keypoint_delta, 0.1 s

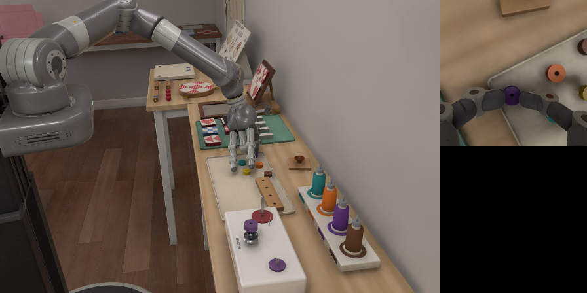R 92 616 1145, 29 94 -15, -35 -4 -94, 16, tips 0 -23 158, 30 124 158, 0 17 160, -30 124 158. Base. Camera 1485, -2 46 89, 100 4 0

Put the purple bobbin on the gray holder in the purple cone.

R500484500495500486505501514t500507496i500493506m500489494r500492506 B500500500
